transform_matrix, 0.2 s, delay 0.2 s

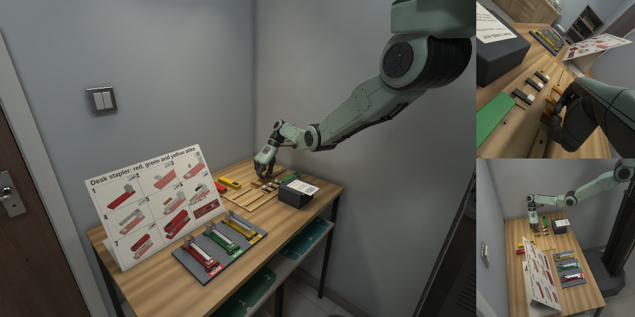R 643 -202 803, 9 0 -100, 3 100 1, 0, tips 22 42 129, 25 69 131, 8 53 78, -13 50 69. Base. Camera -30 630 1383, 66 -63 -41, -70 -71 -2
matrix: -0.996 0.032 0.087 0.643 0.032 0.999 0.004 -0.202 -0.087 0.007 -0.996 0.803; gripper: 0.000; thumb: 0.022 0.042 0.129; index: 0.025 0.069 0.131; middle: 0.008 0.053 0.078; ring: -0.013 0.050 0.069
base: 0.000 0.000 0.000

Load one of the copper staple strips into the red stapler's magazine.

matrix: -0.996 0.031 0.089 0.628 0.031 0.999 0.003 -0.158 -0.088 0.006 -0.996 0.828; thumb: 0.024 0.050 0.125; index: 0.026 0.062 0.127; middle: 0.008 0.054 0.077; ring: -0.013 0.052 0.067
